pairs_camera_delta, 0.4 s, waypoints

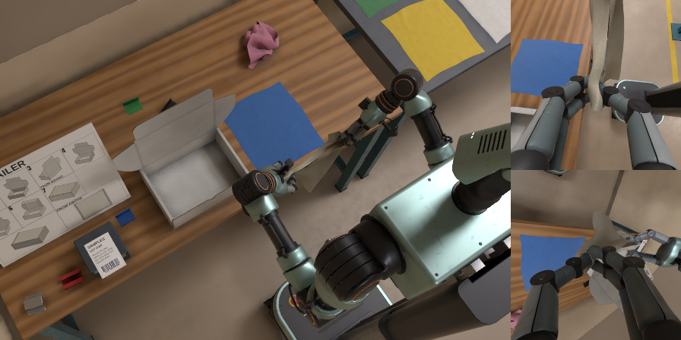R 249 -86 1553, -58 56 58, -40 42 -81, 0, tips 0 -14 143, 12 -2 144, -12 -1 146. L 96 17 1559, 45 -11 88, 60 77 -21, 0, tips 0 6 146, 12 -5 147, -12 -4 147. Base. Camera 2476, 6 -37 -93

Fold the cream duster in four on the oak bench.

R: position x=+3 y=+9 z=+26 rotation rx=-4.5 ry=+7.8 rz=+3.0 thumb thumb_x=+0 thumb_y=+24 thumb_z=-13 index index_x=+0 index_y=-17 index_z=-11 middle middle_x=+0 middle_y=-20 middle_z=-13 | L: position x=-4 y=+1 z=-18 rotation rx=-7.0 ry=-3.5 rz=+5.2 thumb thumb_x=+0 thumb_y=-30 thumb_z=-19 index index_x=+0 index_y=+23 index_z=-13 middle middle_x=+0 middle_y=+24 middle_z=-14 | base forward=+1 left=+0 turn_left=+0.0
